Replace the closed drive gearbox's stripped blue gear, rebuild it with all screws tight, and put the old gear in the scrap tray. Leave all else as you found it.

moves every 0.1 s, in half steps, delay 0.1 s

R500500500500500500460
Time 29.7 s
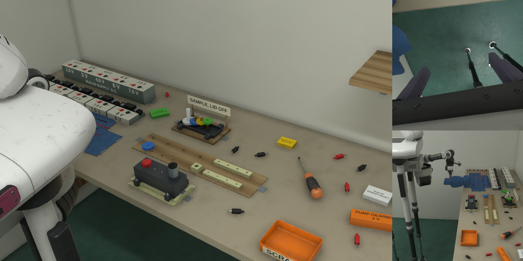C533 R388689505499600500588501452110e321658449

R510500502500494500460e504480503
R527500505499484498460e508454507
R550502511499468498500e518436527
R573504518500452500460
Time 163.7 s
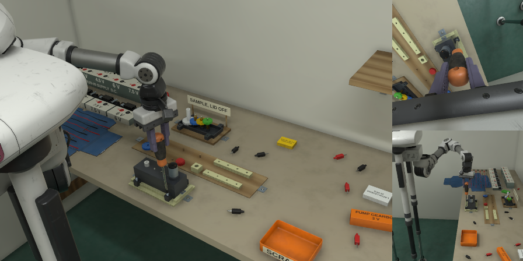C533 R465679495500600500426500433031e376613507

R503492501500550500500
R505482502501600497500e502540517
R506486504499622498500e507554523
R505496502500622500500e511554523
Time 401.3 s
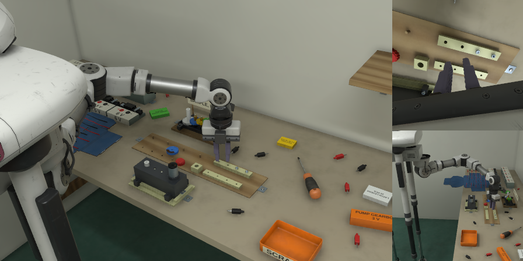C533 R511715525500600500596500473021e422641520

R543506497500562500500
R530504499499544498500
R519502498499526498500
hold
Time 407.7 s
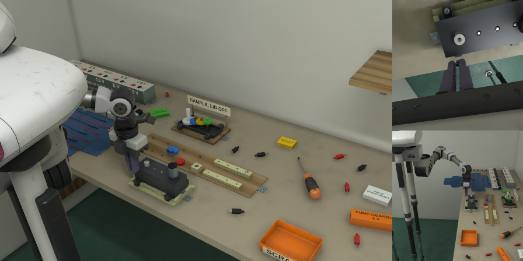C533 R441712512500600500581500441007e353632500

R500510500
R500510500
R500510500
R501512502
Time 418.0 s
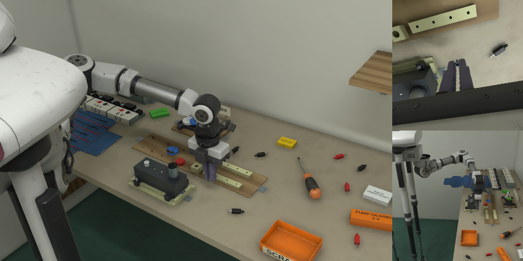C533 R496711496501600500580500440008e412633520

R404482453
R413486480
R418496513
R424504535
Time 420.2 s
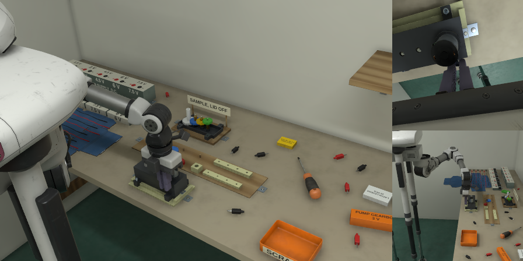C533 R466715494500600500580500440008e381631515

R502512499
R500510500
R499510498
R500508500
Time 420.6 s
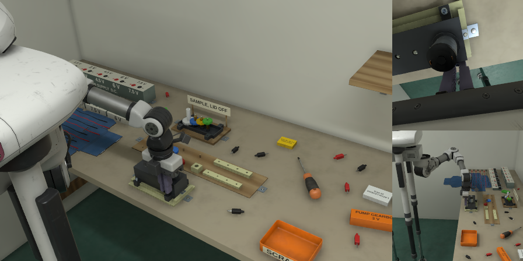C533 R466717494500600500580500440008e382632516

R500506500
R500506500
hold
R500504500
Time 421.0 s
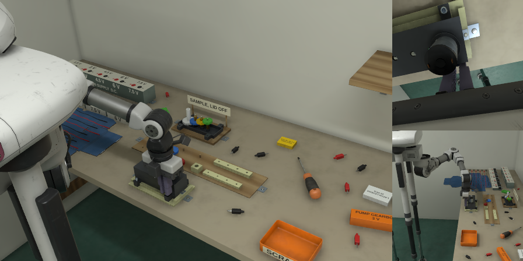C533 R466719494500600500580500440008e382633516

R500504500
R500506500
R500506500
R500506500
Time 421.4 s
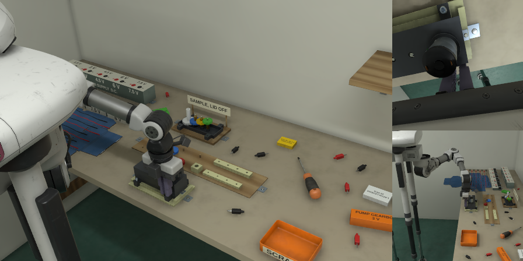C533 R466720494500600500580500440008e382634516

R500504500
R500504500
R500504500
R500506500
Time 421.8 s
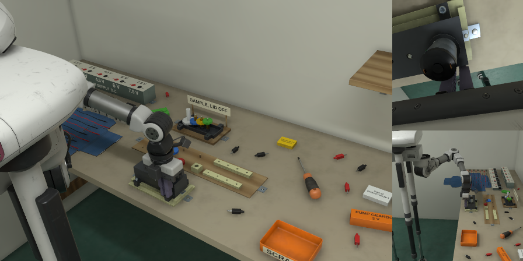C533 R466721494500600500580500440008e382634516

R500500500
hold
hold
hold
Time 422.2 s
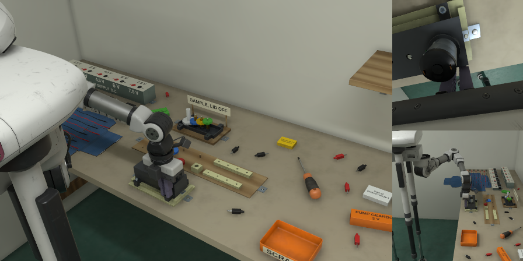C533 R466721494500600500580500440008e382634516

hold
hold
R500500500500500500510
R500500500500500500509
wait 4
R500490500
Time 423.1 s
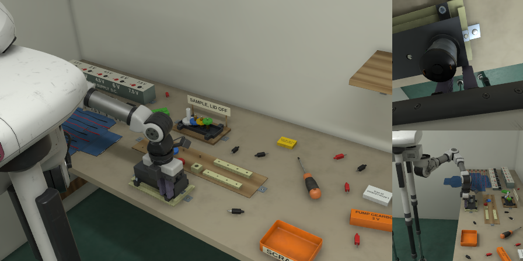C533 R466721494500600500580500440017e382634516

R500472500
R501454497500498500538
R505446493498494501500
R520454477495480503500
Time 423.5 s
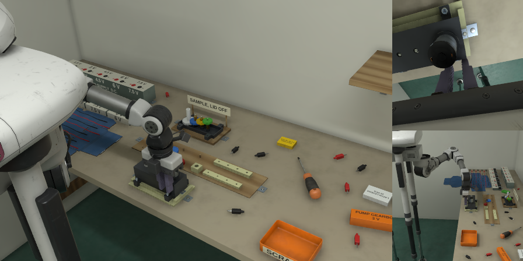C533 R466714493500600500581500441017e382631515

R539472457494458505500
R561486442490436507500
R574490437487424506500
R581492447484418503500
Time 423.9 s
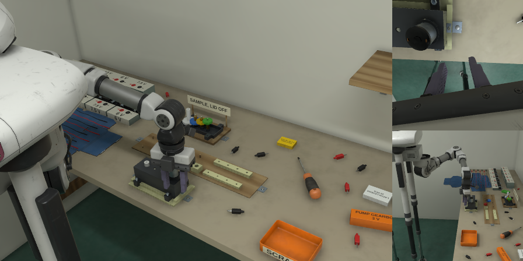C533 R476708484498600494596500472048e392628518

R581496465484416499500
R582498485483414497500
R585500496485414496500
R588500506486416494500
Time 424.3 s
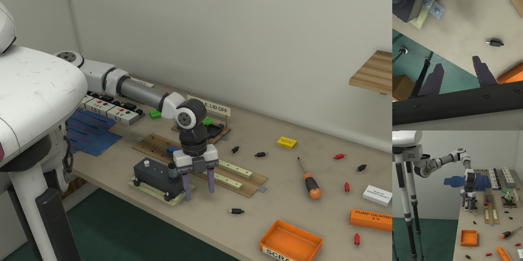C533 R493707478506598483594500533055e406630520

R588500508488416493500
R589500510488416490500
R589500510492416488500
R591500513493416486500
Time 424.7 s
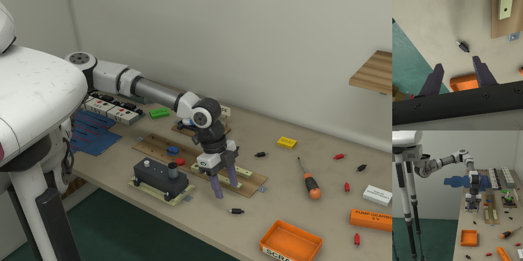C533 R512707479522596483559500581055e414632520

R589500514495414485500
R588502515497414486500e561492488
R586500516501416484500
R587500518504416485500
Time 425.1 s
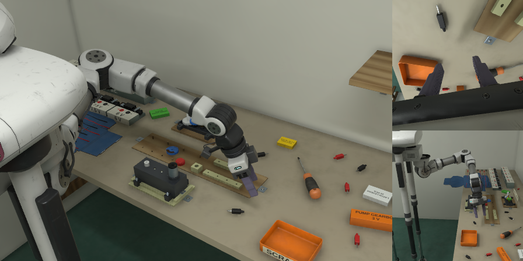C533 R533708483539592502493500600055e430630517

R586498521506416486500
R583500520507414488500
R579502520509414487500
R577500520512416488500
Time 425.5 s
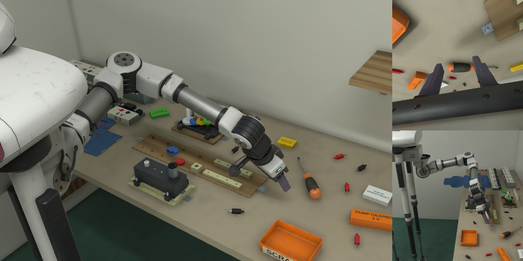C533 R551707487538587531437500578055e451631509

R576500519515416490500
R571500519517416494500
R565504515516418497500
R554508514514428497500
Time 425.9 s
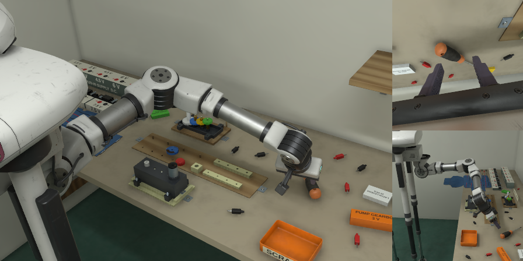C533 R566707490516581556404500528055e476637492

R542512508513444498500
R532518507509460500500
R525526506507474501500
R515524504504484500500
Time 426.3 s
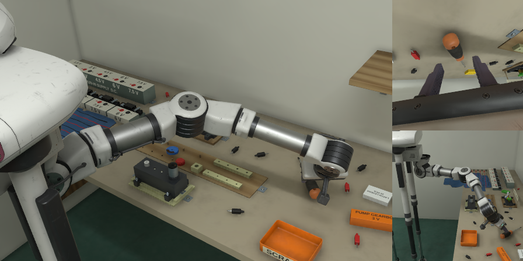C533 R573710491499578563400500498055e487644477

R507514501
hold
hold
hold
R499512507
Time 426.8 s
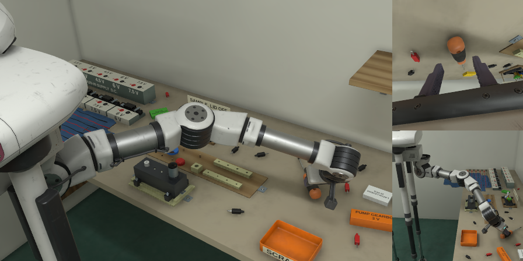C533 R575712492496577564400500493055e490648471

R496526511
R494536514501502502500
R495536513
R496534511
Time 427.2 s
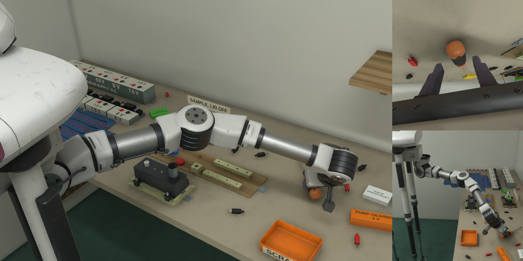C533 R574717494496577564400500494055e490650472

R499528507
R501524506
R501522506
R500514504
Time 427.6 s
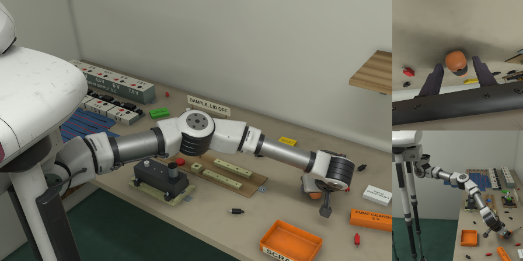C533 R574723496496577564400500494055e490654471

hold
R498504501500500500496
hold
hold
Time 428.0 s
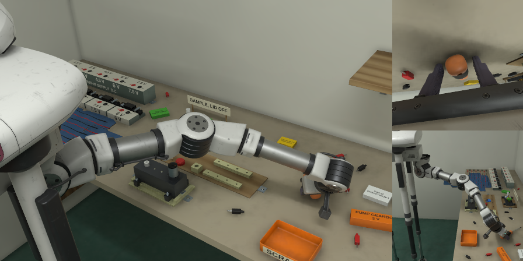C533 R574724496496576564400500494055e490655471

hold
R498504501500500500496
hold
R498502501499500503496
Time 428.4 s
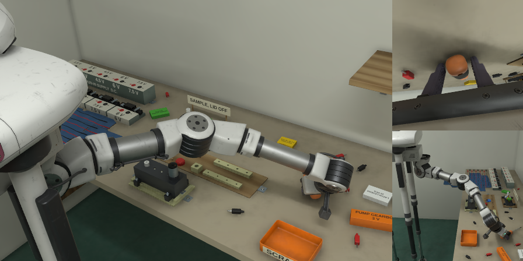C533 R574724496497576565400501494048e490655472

hold
R498504501499498503496
hold
R498504501500500500496
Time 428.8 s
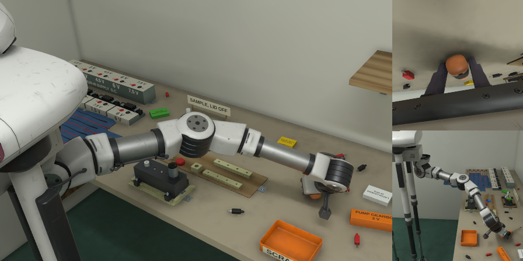C533 R574724496496576564400500494040e490655471

hold
R496502502499500503496
hold
R498502501500500500496
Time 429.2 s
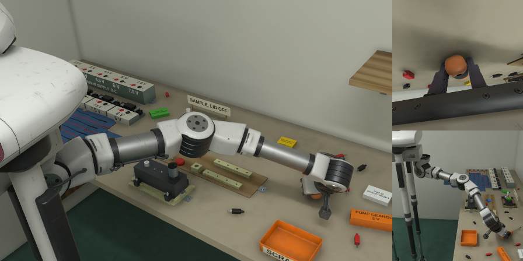C533 R574724496497577564400500494034e490655471

R498504501500500500500
hold
hold
R498484501
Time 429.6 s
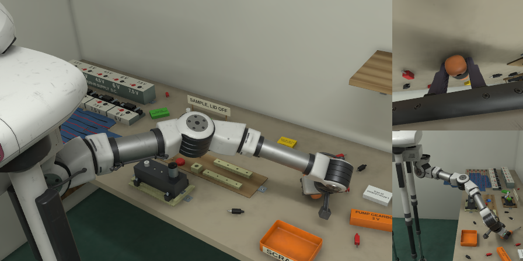C533 R574724496497576564400501494033e490655471

R498464501
R497440504498498501500
R491428504496498500500
R477418511488494499500
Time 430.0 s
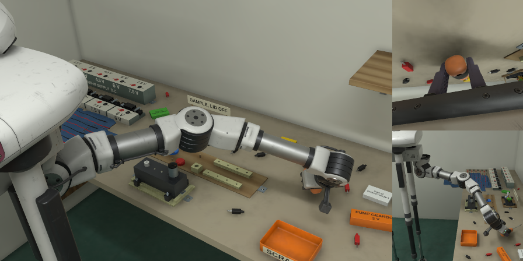C533 R573718496496577564400500494033e489651473

R455416522477490498500
R433418532464486495500
R419424539455484495500
R412428543452482492500
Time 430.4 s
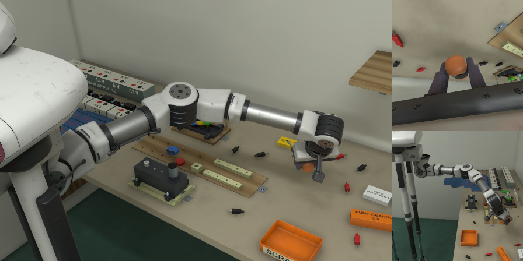C533 R562699501494588547401501486033e475637493

R412428543451480491500
R410430544450480489500
R408434545447480488500
R407442546448480485500
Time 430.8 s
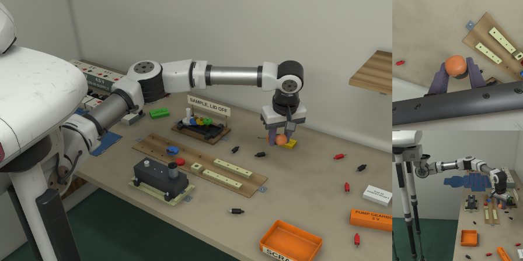C533 R546687509496598517403501474033e458633506

R406450548447478483500
R400466551446478480500
R399482554444478476500
R398490556444476472500
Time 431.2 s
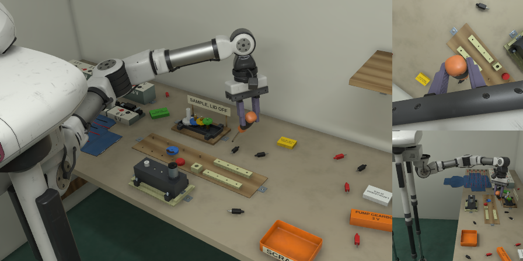C533 R526677519509598480408500460033e432638518

R398492556446476471500
R399492558448478470500e388588499
R401492557451480468500
R407492556459482471500
